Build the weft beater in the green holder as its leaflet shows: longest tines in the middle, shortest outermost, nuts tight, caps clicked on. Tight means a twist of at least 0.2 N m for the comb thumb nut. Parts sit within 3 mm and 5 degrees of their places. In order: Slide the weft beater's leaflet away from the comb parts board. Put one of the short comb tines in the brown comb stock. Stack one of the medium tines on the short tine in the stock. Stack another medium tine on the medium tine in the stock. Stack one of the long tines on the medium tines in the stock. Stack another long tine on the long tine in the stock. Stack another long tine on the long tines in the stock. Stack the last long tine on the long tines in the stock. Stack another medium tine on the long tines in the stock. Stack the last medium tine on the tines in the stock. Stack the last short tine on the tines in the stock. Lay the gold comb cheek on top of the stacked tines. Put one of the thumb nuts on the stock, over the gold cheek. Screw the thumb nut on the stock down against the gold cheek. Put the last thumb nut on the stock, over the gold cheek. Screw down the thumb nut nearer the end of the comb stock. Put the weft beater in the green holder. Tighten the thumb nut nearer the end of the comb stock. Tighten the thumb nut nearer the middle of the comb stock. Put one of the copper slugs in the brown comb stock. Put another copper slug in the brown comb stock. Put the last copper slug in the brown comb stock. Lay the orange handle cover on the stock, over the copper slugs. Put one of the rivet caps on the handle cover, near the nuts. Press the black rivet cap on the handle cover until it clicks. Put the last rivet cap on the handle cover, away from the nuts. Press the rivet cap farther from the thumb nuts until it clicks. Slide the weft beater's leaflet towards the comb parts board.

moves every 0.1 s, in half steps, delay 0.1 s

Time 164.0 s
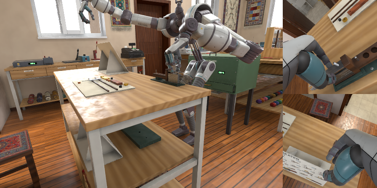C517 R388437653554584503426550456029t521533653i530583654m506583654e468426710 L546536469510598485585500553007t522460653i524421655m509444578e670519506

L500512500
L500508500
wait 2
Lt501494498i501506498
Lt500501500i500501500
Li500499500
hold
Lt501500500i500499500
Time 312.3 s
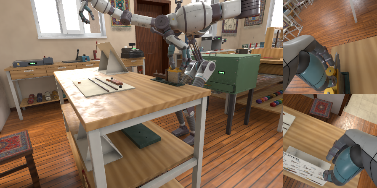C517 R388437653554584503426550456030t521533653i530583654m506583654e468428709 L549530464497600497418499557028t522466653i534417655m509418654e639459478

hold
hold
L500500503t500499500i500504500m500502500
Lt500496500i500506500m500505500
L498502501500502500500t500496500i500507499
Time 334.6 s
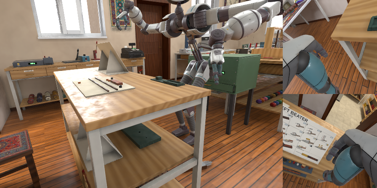C517 R460455696508600501409508460030t521533653i530583654m506583654e526450799 L603554470501600500525500597080t522510653i522374654m508446593e712449514

R553532532500500510500 L530604539502538502500e502504502
R537522521499500506500 L527604546500536500500e497512495
R521514512 L523602553500534500500e492526491
R507506505500500500500 L520598557500532500500e492530489
L516596562500530500500e474522473
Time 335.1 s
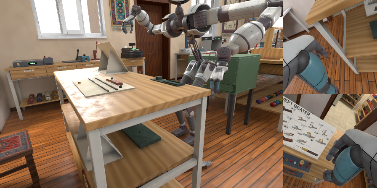C517 R471462704500600500409500460030t521533653i530583654m506583654e547452808 L610577479501600500553500585080t522510653i522374654m508446593e712452514

L516592568500526498500e452512453
R498500500 L514588573500524498500e428510437
Re502496502 L513586575500522498500e404514425
L511584575497522496500e379520414
L509580576497522496500e358534412
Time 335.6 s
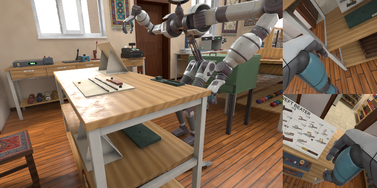C517 R471463704500600500409500459030t521533653i530583654m506583654e547452808 L614604498502600498574500568080t522510653i522374654m508446593e698456501

L509582578498520498500
L508582580500520498500
L508584580498520498500
L510584580497520496500
L511578575497520496500e407600496
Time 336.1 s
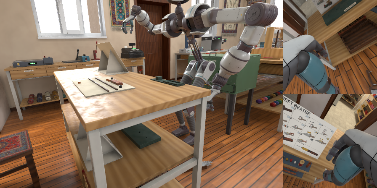C517 R471463704500600501409500459030t521533653i530583654m506583654e547452808 L616625518503600495585500553080t522510653i522374654m508446593e661472483

L509568566497518496500e447586509
L507554554500514498500e481568516
L504538538500510500500e499546515
L504522520500506500500e508526511
L502508508
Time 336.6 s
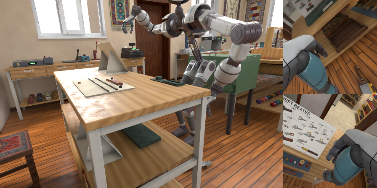C517 R471463704500600500409500459030t521533653i530583654m506583654e547452808 L618640533503600493591500541080t522510653i522374654m508446593e648492485

hold
L500500500
hold
R500502500 L500502500
R500508500e504498501 L502508500e521506504
R500518500e509500502 L502516502e538514507
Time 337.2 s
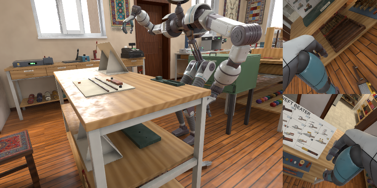C517 R471463704500600500409500459030t521533653i530583654m506583654e547452808 L618642535503600493592500539080t522510653i522374654m508446593e649494486

R500528500e509508502 L504524501e540522508
R500532500e510512500 L502530502500500500500e532530506
R498540500500500500500e510518500 L502540500e530538506
R500548500e515520501 L500546500e526544507
R500550500e519516502 L500550500500500500500e520546508
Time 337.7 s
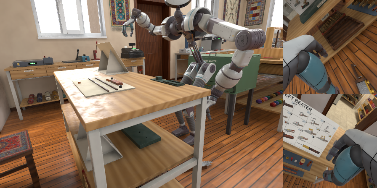C517 R471471704501600501409501460030t521533653i530583654m506583654e550454809 L619650535504600493592499539080t522510653i522374654m508446593e657501487

R500546500e516514501 L500546500e513544506
R500540500e512520500 L500540500e513540504
R500540500e508524498 L498538500e513540502
R500544500e510524500 L498544502e511544504
R500544500e510520500 L500544500e509542504
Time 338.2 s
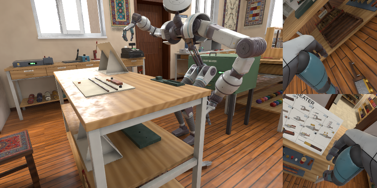C517 R471484704501600501409501460030t521533653i530583654m506583654e554459809 L619662535504600493592499539080t522510653i522374654m508446593e661512489

R500536500e510518498 L500536500e507536503
R500534500e508520498 L500534500e506534501
R500536500e508520498 L498536498e506536501
R500538500e510518498 L502540500e507538503
R500538500e509518496 L500536500e504536501
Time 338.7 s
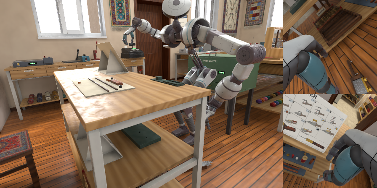C517 R471493704501600500409501460030t521533653i530583654m506583654e557464808 L619672535504600493592499539080t522510653i522374654m508446593e663522490

R500538500e507520496 L500538500e504538501
R500540500e509520496 L500540500e504538501
R500536500e509520496 L500538500e504538501
R500538500e507520496 L500536500e506538501
R500538500e509520496 L498538500e504538501
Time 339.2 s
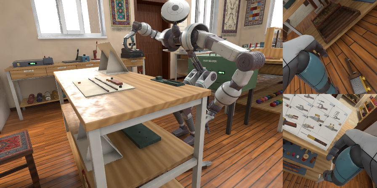C517 R471503704501600500409501460030t521533653i530583654m506583654e559470808 L619682535504600493592499539080t522510653i522374654m508446593e664532490

R500538500e509520494 L500536500e504536501
R500536500e509520494 L500538500e504538499
R500542500e509522494 L500542500e504540501
R500540500e509520494 L500540500e502540502
R500534500e507520495 L500532500e502534500
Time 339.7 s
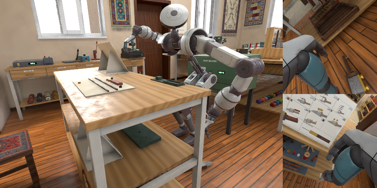C517 R471514704501600501409501460030t521533653i530583654m506583654e562475807 L619693535504600493592499539080t522510653i522374654m508446593e665541491

R500532500e507520493 L500532500e502532500
R500534500e509520492 L500534500e504536499
R500538500e511524492 L498538498e502540500
R500540500e511526492 L500540500e502540500
R500536500e511526492 L500536498e502538500
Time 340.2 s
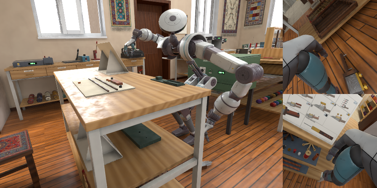C517 R471523704500600500409501460030t521533653i530583654m506583654e564481805 L619702535504600493592499539080t522510653i522374654m508446593e666551491

R500536500e511526492 L500536500e504538499
R500538500e510528490 L500538500e504540499
R500540500e512528489 L498542500e504542501
R502538500e512530489 L498540498e504540501
R502534502e514530489 L498536498e504538499
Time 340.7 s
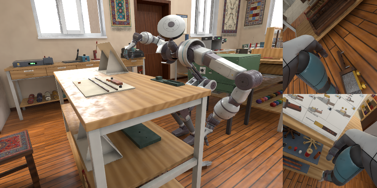C517 R471533704501600500409501460030t521533653i530583654m506583654e568488803 L619712535504600493592499539080t522510653i522374654m508446593e666561491

R500528502e512532489 L498528498e501532496
R500520500e511524492 L498520498500500502500e504524499
R500510500e507510495 L500512498e509512502
L500504500e509506506
R500500502
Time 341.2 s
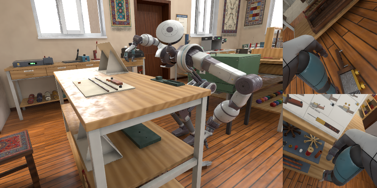C517 R471538704500600500409500460030t521533653i530583654m506583654e571494801 L618717535504600493592499539080t522510653i522374654m508446593e667567491

hold
R500502500
hold
L499508504498500500500
L494520511496500499500
L488538523495500497500
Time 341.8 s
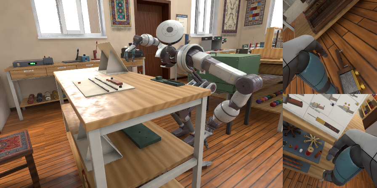C517 R471538704500600500409500460030t521533653i530583654m506583654e571494801 L618717535503600492592500539080t522510653i522374654m508446593e668568491

L484554530493500497500
L481564536491500498500
L481570536491500498500
L484570532493502497500
L490570520495502497500e492566540
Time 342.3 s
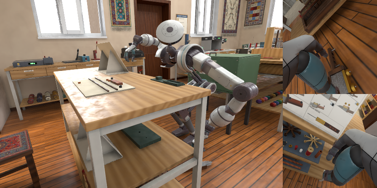C517 R471538704500600500409500460030t521533653i530583654m506583654e571494801 L614731542505599487592500539080t522510653i522374654m508446593e670585501

L497564507496500499500e490552531
L500548498
L504530499
L500512498
L500504500
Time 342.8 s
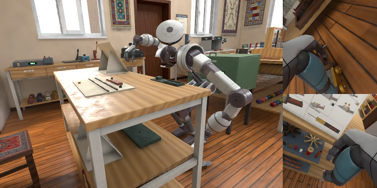C517 R471538704500600500409500460030t521533653i530583654m506583654e571494801 L613745544506598483592501538080t522510653i522374654m508446593e669597508

hold
hold
L502514498500500498500
L503528495502498498500
L501532496
L501528496
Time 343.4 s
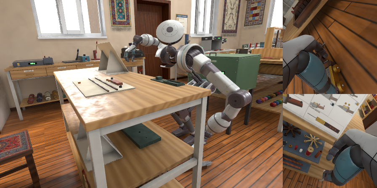C517 R471538704500600500409500460030t521533653i530583654m506583654e571494801 L613748544507598484592500539080t522510653i522374654m508446593e669599510

L502524498
L504520497
L502516498
L500516498
hold
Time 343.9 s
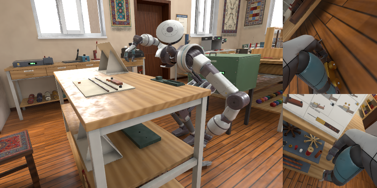C517 R471538704500600500409500460030t521533653i530583654m506583654e571494801 L614754543508598484592499539080t522510653i522374654m508446593e668602513

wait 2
L502500500
hold
Li499500500
Lt499497500i499508501
Lt499493500i499511501
Lt500491500i500513501
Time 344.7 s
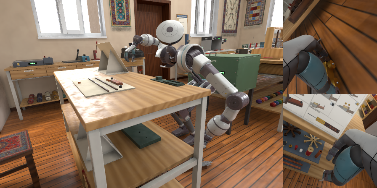C517 R471538704500600500409500460030t521533653i530583654m506583654e571494801 L614756543507598484592499539078t522509653i522376654m508446593e668603513

Lt500490500i500500501
Lt500498501i500504501
Lt500490502i501517502m500500497
Lt501477501i502532500m500501496
Lt501465499i503539498m500500496
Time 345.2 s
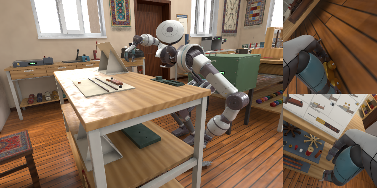C517 R471538704500600500409500460030t521533653i530583654m506583654e571494801 L614756543507598484592499539065t521500654i521383655m508446592e668603513

Lt502465499m500500496
Lm500500496
Lm500500496
Lm500500496
Lm500500496
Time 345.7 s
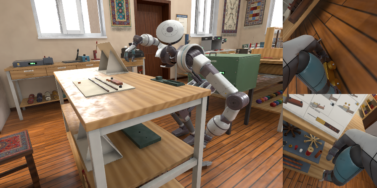C517 R471538704500600500409500460030t521533653i530583654m506583654e571494801 L614756543508598484592499539063t521499654i522385655m508446585e668603513

Lm500500496
Lm500499497
hold
Lm500499499
hold
Lt503466499
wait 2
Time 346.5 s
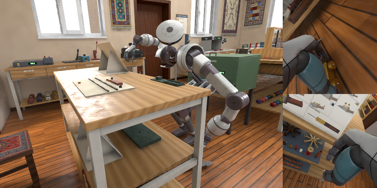C517 R471538704500600500409500460030t521533653i530583654m506583654e571494801 L614756543508598484592499539064t522499654i522385655m508444579e668603513

hold
hold
Li503538498
hold
hold
hold
hold
hold
hold
hold
hold
hold
hold
hold
hold
hold
Lt503466499
hold
hold
hold
hold
hold
hold
hold
hold
hold
hold
Lt503466499
Lt504466499
hold
hold
Li502538498
hold
hold
hold
hold
hold
hold
hold
hold
hold
hold
Lt503466499
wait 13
Le520502516
Le534502528
Le542502535
Le540502537
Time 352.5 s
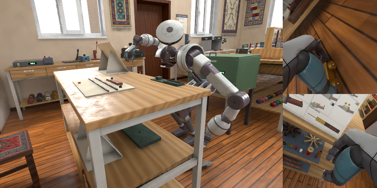C517 R471538704500600500409501460030t521533653i530583654m506583654e571494801 L614756543508598484592499539064t522499654i521385655m508444579e671603515

Le541502541
L502500502e542502545
Le542504547
Le540504547
Le538504549
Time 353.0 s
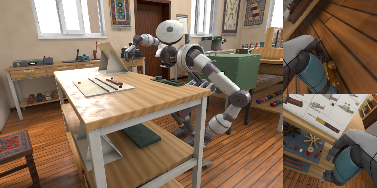C517 R471538704500600500409500460030t521533653i530583654m506583654e571494801 L614756543508598485592499539064t522499654i521385655m508444579e681603525

Le539504553
Lt502466499e538506558
Le536506560
L502500500e535508562
Le533508565
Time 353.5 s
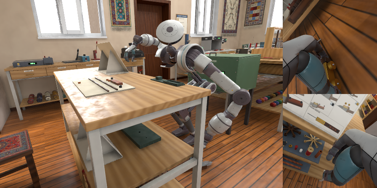C517 R471538704500600500409500460030t521533653i530583654m506583654e571494801 L614756543508598485592498539064t521499654i521385655m508444579e690604537

L502498500500498502500e527504554
L504494497505498503500
L503490493509498504500
L502484491513498505500
L504480489515498505500i503537498
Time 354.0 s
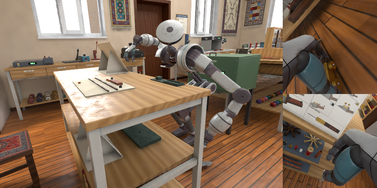C517 R471538704500600500409500460030t521533653i530583654m506583654e571494801 L614755543507599488592498539064t521499654i521385655m508444579e695604545

L504478487515498505500
L503476485518500507500t500467499
L505478485520500506500
L511484482522500506500t499473496i503532495
L509482482522500508500t497516498i499488499m500501510
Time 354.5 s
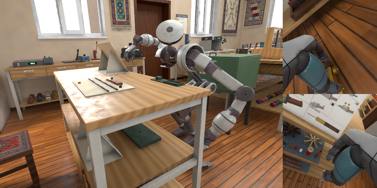C517 R471538704500600500408501460030t521533653i530583654m506583654e571494801 L614750540504600504592495539035t525479655i523402656m508444579e696597537

L506480478522500508500t496529500i497469500
L506482478524500506500t498524500i498474500
L505482475524500506500i500494499m500500506
L505484475524500506500i500501500e514516550
L507486474524502507500e505518538
